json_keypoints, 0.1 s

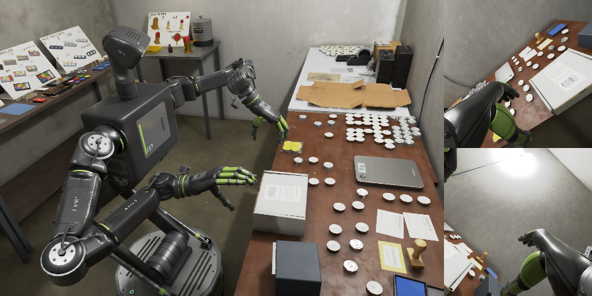R 470 -154 199, 86 9 -51, 48 22 85, 96, tips 15 -12 123, 21 106 124, 4 106 125, -12 107 122, -28 104 102. L 452 167 183, 0 1 -100, -100 -10 0, 80, tips 15 2 124, 21 -90 125, 4 -96 125, -13 -96 122, -28 -97 106. Base. Camera 724 -755 761, -38 76 -54, 91 40 -8
{"right": {"points": [367.4, -165.1, 259.8, 442.6, -167.0, 149.7, 498.0, -141.2, 248.3], "thumb": [15.3, -12.1, 122.8], "index": [20.9, 105.7, 124.2], "middle": [3.7, 106.3, 125.1], "ring": [-12.2, 106.8, 121.7], "little": [-27.8, 104.2, 102.3]}, "left": {"points": [452.5, 166.1, 302.6, 402.2, 162.2, 182.7, 501.9, 171.9, 182.4], "thumb": [15.0, 2.3, 124.2], "index": [21.3, -90.2, 125.2], "middle": [3.8, -95.6, 125.2], "ring": [-12.7, -96.0, 121.9], "little": [-27.9, -96.5, 106.4]}, "base": [0.0, 0.0, 0.000]}

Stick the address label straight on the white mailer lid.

{"right": {"points": [367.8, -165.4, 259.6, 443.1, -167.2, 149.7, 498.3, -141.5, 247.9], "thumb": [15.4, -12.2, 122.7], "index": [20.8, 105.7, 124.4], "middle": [3.7, 106.3, 124.8], "ring": [-12.2, 107.0, 121.7], "little": [-28.2, 103.5, 102.9]}, "left": {"points": [477.0, 127.6, 289.3, 433.2, 124.1, 168.7, 523.9, 133.8, 170.0], "thumb": [14.9, -4.0, 124.4], "index": [21.3, -87.6, 125.6], "middle": [3.8, -90.8, 125.2], "ring": [-12.7, -89.3, 121.9], "little": [-27.8, -92.1, 108.0]}}
